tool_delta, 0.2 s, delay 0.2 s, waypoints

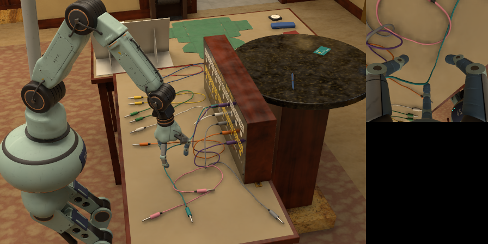R -83 1002 1195, 8 100 1, -98 8 -17, 85, tips 0 -50 147, 44 25 146, -44 25 147. Base. Camera 1085, -2 58 81, 100 4 0

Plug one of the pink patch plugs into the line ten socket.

R502500500500500500501t500500500i500500500m500500500
